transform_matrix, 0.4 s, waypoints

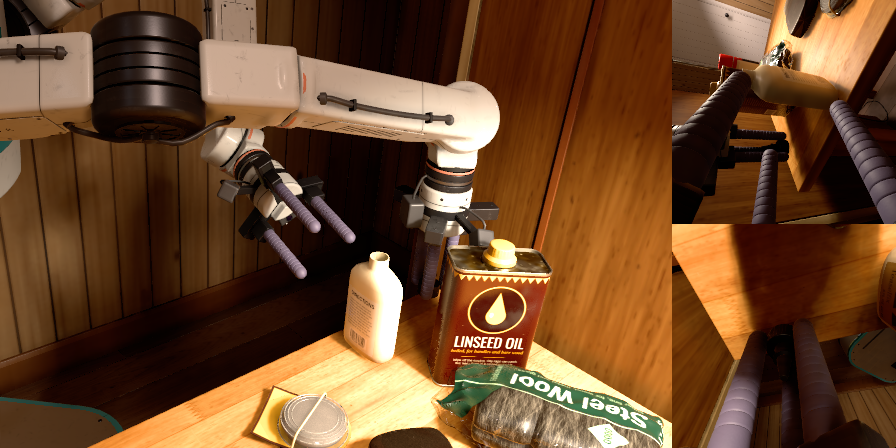R 767 -19 53, 0 0 -100, -22 -97 0, 29. L 609 -38 109, 64 -72 -26, -52 -16 -84, 81. Camera 640 -844 552, -1 89 -45, 99 6 9
right matrix: 0.975 -0.223 -0.004 0.767 -0.223 -0.975 0.003 -0.019 -0.004 -0.002 -1.000 0.053; gripper: 0.029
left matrix: -0.561 -0.520 0.644 0.609 -0.675 -0.163 -0.720 -0.038 0.480 -0.838 -0.259 0.109; gripper: 0.081

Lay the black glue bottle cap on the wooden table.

right matrix: 0.975 -0.223 0.003 0.768 -0.223 -0.975 0.000 -0.020 0.002 -0.001 -1.000 0.016; gripper: 0.023
left matrix: -0.562 -0.521 0.642 0.604 -0.674 -0.161 -0.721 -0.032 0.479 -0.838 -0.260 0.113
